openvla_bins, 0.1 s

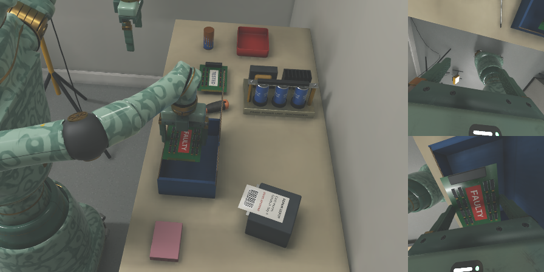R -55 8 1123, -3 67 74, 100 8 -4, 99. L -203 -296 1193, -3 67 75, -8 74 -67, 110. Base. Camera 951, 3 -66 -75

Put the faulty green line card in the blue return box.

132 130 131 128 128 128 213 128 128 128 128 128 128 255 128 128 128
